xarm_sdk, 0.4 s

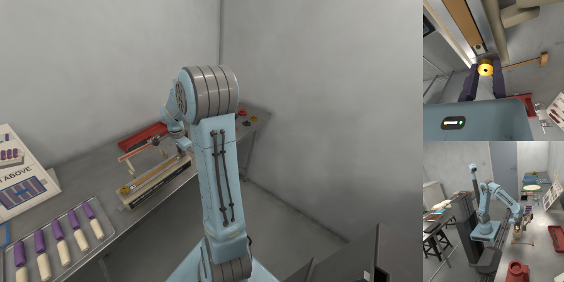R 459 -166 83, 0 0 -100, 100 -9 0, 25. Base. Camera -2 121 551, 53 -58 -62, -74 -68 0
arm.set_servo_cartesian([459.4, -165.7, 83.4, 180.0, 0.0, 84.9])
arm.set_gripper_position(293)
base.move(0.0, 0.0, 0.0)

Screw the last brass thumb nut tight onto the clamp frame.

arm.set_servo_cartesian([455.3, -175.3, 83.4, 179.9, -0.4, 34.7])
arm.set_gripper_position(0)
base.move(0.0, -0.1, 0.0)
